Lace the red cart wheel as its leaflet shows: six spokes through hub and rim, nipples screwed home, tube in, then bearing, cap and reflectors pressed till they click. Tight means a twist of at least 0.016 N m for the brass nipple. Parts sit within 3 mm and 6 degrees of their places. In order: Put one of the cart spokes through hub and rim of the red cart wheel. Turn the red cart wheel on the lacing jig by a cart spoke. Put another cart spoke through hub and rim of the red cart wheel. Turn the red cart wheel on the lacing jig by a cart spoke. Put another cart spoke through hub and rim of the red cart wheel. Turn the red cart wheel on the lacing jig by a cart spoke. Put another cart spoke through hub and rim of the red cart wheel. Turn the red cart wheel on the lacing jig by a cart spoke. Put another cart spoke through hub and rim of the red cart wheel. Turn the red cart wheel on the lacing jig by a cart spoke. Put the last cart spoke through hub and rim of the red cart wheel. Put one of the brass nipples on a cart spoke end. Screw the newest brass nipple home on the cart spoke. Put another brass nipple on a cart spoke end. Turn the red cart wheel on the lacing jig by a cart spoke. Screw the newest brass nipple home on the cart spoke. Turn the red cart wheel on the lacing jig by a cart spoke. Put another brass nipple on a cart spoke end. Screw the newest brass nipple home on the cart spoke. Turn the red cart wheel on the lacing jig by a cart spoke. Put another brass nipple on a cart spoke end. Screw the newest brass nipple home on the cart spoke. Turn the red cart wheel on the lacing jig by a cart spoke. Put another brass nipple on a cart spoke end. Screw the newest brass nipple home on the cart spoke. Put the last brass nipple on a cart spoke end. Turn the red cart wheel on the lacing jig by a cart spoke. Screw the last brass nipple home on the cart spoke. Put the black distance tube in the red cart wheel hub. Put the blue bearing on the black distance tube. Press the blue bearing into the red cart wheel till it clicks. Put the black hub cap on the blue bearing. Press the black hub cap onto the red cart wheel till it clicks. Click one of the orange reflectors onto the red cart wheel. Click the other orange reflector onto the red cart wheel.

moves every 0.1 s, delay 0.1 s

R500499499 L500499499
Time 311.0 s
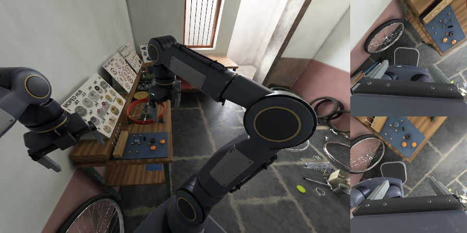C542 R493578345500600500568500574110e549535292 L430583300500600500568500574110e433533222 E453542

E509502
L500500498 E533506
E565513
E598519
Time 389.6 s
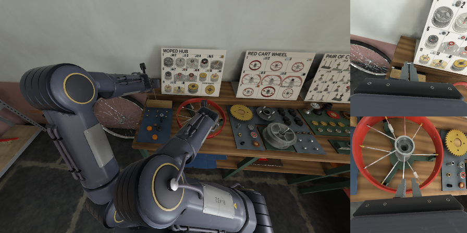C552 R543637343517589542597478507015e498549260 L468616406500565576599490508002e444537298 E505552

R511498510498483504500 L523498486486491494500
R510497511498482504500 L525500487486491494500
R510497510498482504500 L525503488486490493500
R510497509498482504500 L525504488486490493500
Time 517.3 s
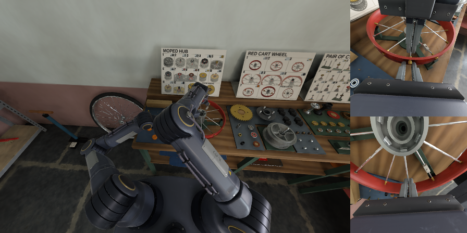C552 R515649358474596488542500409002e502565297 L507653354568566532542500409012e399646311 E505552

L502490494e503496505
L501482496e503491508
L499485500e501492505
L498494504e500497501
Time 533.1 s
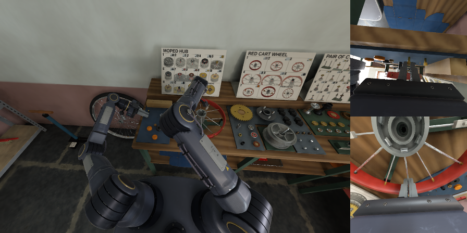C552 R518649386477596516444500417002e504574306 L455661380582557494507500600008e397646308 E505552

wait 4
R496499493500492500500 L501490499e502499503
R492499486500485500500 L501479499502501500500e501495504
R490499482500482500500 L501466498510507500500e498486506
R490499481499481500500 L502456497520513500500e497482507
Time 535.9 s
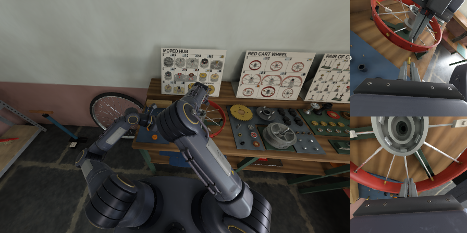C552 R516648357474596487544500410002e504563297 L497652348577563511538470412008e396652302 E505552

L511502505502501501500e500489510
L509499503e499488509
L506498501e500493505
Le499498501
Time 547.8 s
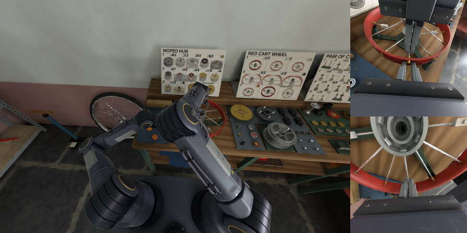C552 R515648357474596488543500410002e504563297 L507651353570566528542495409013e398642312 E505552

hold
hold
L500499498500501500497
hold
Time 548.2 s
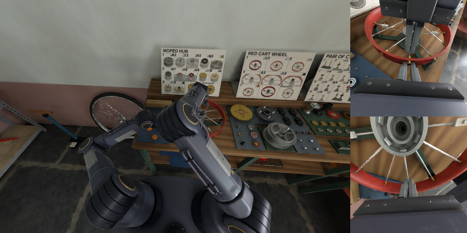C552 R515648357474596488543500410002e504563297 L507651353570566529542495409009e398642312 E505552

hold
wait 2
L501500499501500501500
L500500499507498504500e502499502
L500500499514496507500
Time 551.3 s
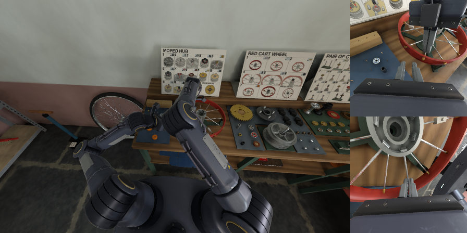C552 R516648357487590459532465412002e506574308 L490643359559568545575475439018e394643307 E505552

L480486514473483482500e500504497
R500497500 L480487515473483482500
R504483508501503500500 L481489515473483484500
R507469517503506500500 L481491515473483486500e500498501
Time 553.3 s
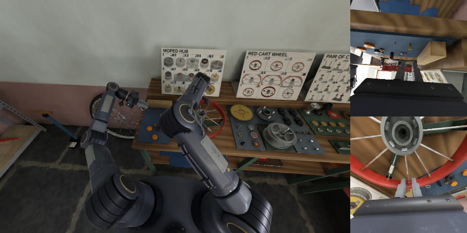C552 R519643385476596516443500418016e505571304 L456653391582557494508500600018e402636318 E505552

L501499499
hold
R501500499 L501501499
R499505500 L501509499
R498511501500499500500 L500516499e504510499
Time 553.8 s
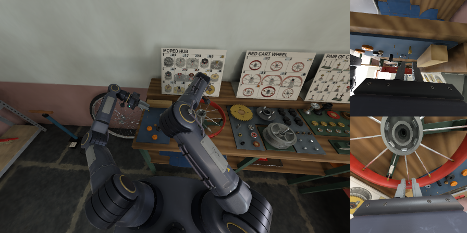C552 R519643385476596516444500417016e504572305 L456654392582557494507500600018e402636318 E505552

R498514502 L500517499
R498513501 L501513499
R499507500 L501506499
hold
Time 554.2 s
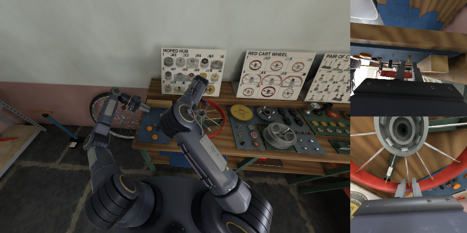C552 R518649386476596515444499417016e504574306 L456661392582557494507500600018e403639318 E505552

hold
R501499499501500500484 L501499499501500501482
hold
L500499499500500500500
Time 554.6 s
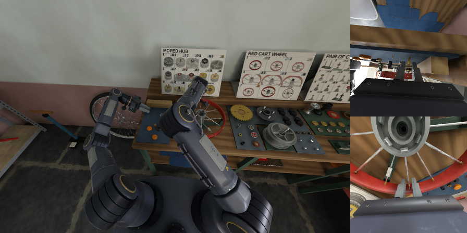C552 R518649386476596516444500417016e504574306 L456661392582558494507500600017e403639318 E505552

hold
hold
hold
hold
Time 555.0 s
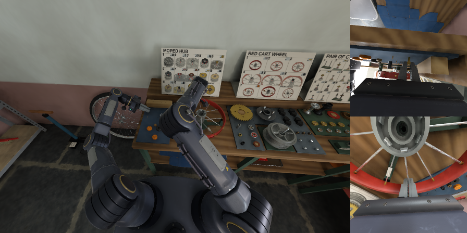C552 R518649386476596516444500417002e504574306 L456661392582557494507500600008e403639318 E505552

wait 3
R496499492500492500500 L501490499
R492499486500485500500 L501479499502501500500
R490499482500482500500 L501465498510507500500e499487504
R490499481499481501500 L502456496520513500500e498485504
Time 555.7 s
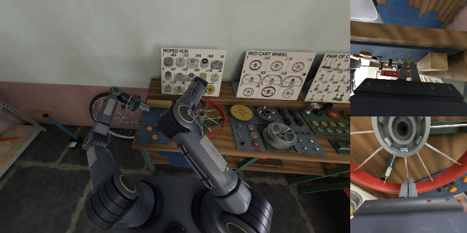C552 R516649383475596514455501411002e503572304 L456655391582557494509497600008e402636318 E505552

R491499480499481501500e498497496 L508458489527517500500e495490499
R492499480499481501500e498497496 L514468482530519500500e493499494
R494499480499481501500e499496496 L518482476530519500500e493509490
R496500479500482501500 L521490472530520500500e494515488
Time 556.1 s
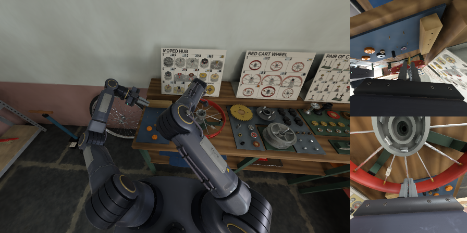C552 R513649375472596505484501401002e503570302 L461639385580560498537454581008e399635316 E505552

R497500479499481500500 L523494470531520499500e496519488
R498500479499481500500 L524496471530520499500e498519488
R499499479499481500500 L523499471530520501500e501518490
R500499478499481501500 L522501472530520501500e502518491
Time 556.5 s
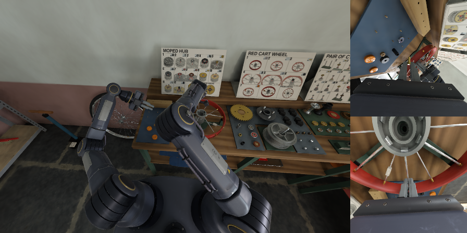C552 R513649367472596498510501401002e502567299 L471638373580561502555426538008e397643310 E505552

R502499478499481501500 L522503472530521502500e503518492
R504500479499482500500 L522505474530521502500e504517493
R506500479499482500500 L521508475530521503500
R506500481499483500500 L521510475530521503500e496506490
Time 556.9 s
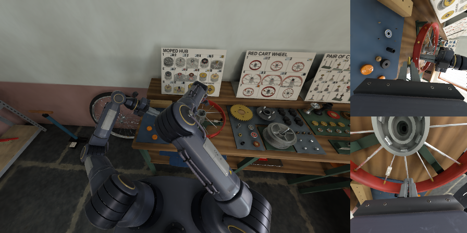C552 R515648360473596491536501407002e503564297 L480641361579562505562423483008e399650306 E505552

R504500487499489500500 L521511476529521504500e494503490
R502500493 L521512477530521504500e492499491
R500499498499500501500 L520512477530521504500e493500491
R499498499499502501500 L520511479529520504500e492497493
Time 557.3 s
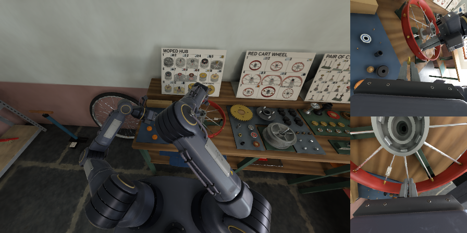C552 R516649357474596488544500410002e503563297 L489646352577563509552446434008e395651302 E505552

R499498500499501501500 L521513485525518503500e497500497
L521515492520514503500e500499501
L519512499512509501500e500493506
R500500499 L515507503506504501500
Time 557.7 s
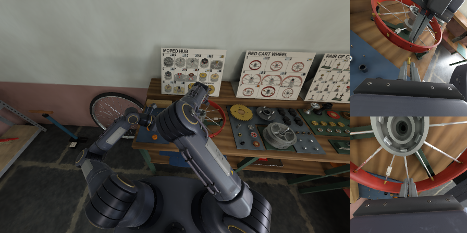C552 R515648357473595487543500410002e504564298 L498652348577563511537471412008e394649303 E505552

L511502504502501500500
L509499503501500500500
L506498502
hold
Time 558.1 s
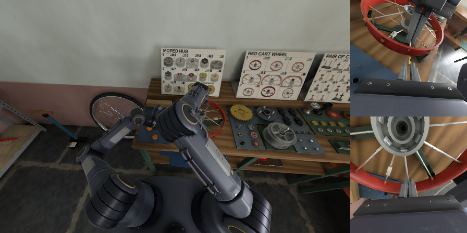C552 R515648357473596487543500410002e504564297 L501653350577563512536473411008e396648306 E505552

hold
hold
L503499501
R499500499 L506499502
L507499502
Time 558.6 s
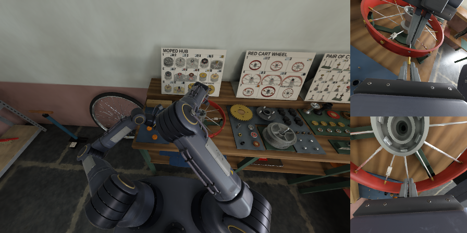C552 R515648358473596487543500410002e504564297 L502652351577563512536473411008e397648307 E505552

L505498501
R499500498500500501500 L504498501
L504498501
L504499501
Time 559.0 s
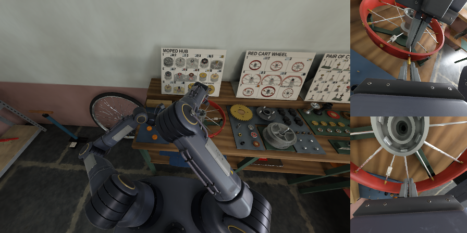C552 R515648357473596487543500410002e504563297 L504652352577563512536473411008e398647309 E505552

L504499501
L504498501
L505498501
R499499498 L505499501
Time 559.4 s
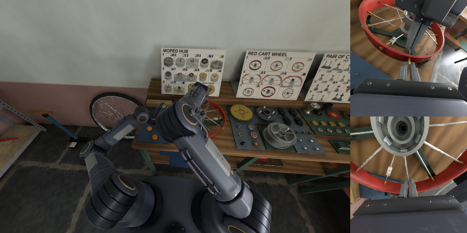C552 R515648358473596488543500410002e503563297 L506651352577563512536473411008e399646310 E505552

L504499501
L503499501
L503499500
hold
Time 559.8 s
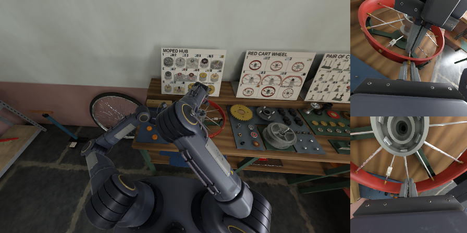C552 R515648358473596488543500410002e503563297 L507651353577563512536473411008e400646311 E505552

R499499498
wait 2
L501499499500500500515
L501498498501500501505
L501498499507498504500e500498501
L501499499513497506500
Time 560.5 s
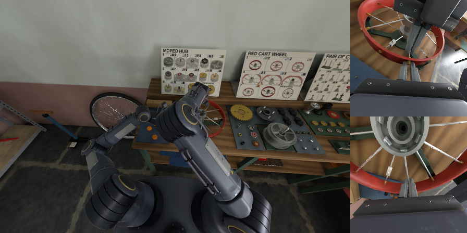C552 R515648357473596487543500410002e504563297 L507651353576564513537475410009e400645312 E505552

L502504497516496507500
L502507496516496507500
L501496497509497504500
L500485497
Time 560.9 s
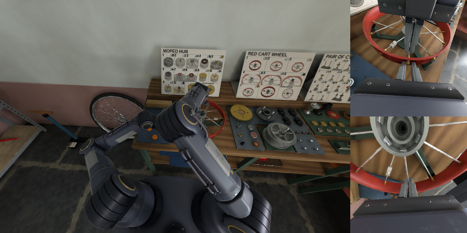C552 R515649357474596487543500410002e504564297 L507653353568566532543499410014e399643312 E505552

L499486501
L499495504500501500500e501499502
L499508504e501508497
L501517500e501513494
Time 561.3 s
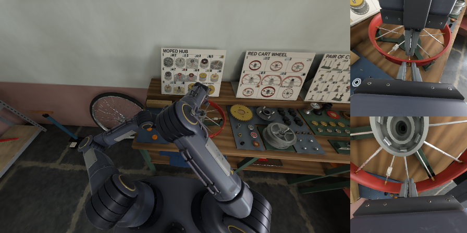C552 R515648357473596487543500410002e504563297 L507650354568566532543500410014e399642313 E505552

L502513497e501509496
L503503493e502504499
L502490494
L500482497
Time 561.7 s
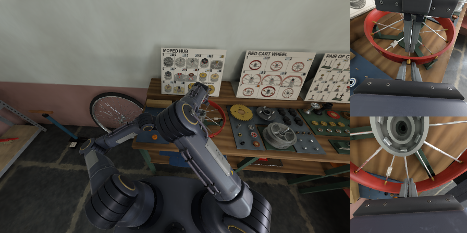C552 R515648357473595487543500410002e504563297 L507653353568566533543500410014e399643312 E505552

L499485501
L498494504
L499508504
L501517501e501513494
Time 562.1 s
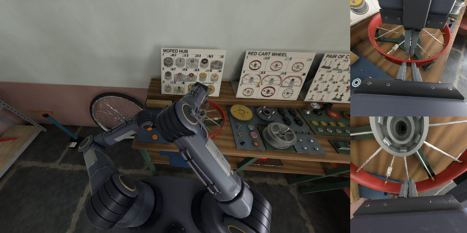C552 R515649357473596487543500410002e504564297 L507650354568566532543500410014e398641313 E505552

L502513497e503511496
L503503493
L502490494
L501482497
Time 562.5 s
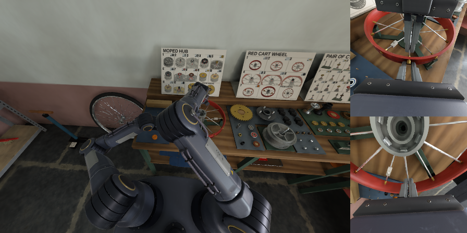C552 R515648357473595487543500410002e504563297 L507652353568566533544500410014e399643312 E505552

L499485500
L498494504
L499508504e501508496
L501517501e503514494
